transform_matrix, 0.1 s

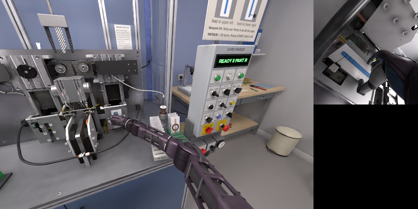R 761 -2 145, 100 -1 4, 1 100 -1, 31, tips 13 9 94, 13 69 94, 5 37 53, -9 35 47, -18 35 43. Base. Head -20 26. Camera 136 -33 496, 85 -31 -43, -34 -94 0
matrix: 0.045 0.006 0.999 0.761 -0.007 1.000 -0.006 -0.002 -0.999 -0.006 0.045 0.145; gripper: 0.031; thumb: 0.013 0.009 0.094; index: 0.013 0.069 0.094; middle: 0.005 0.037 0.053; ring: -0.009 0.035 0.047; little: -0.018 0.035 0.043
base: 0.000 0.000 0.000
head: -0.350 0.449

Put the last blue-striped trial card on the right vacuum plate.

matrix: 0.045 0.006 0.999 0.763 -0.007 1.000 -0.005 -0.002 -0.999 -0.007 0.045 0.145; gripper: 0.028; thumb: 0.013 0.011 0.094; index: 0.013 0.068 0.095; middle: 0.005 0.037 0.055; ring: -0.009 0.036 0.049; little: -0.018 0.034 0.044
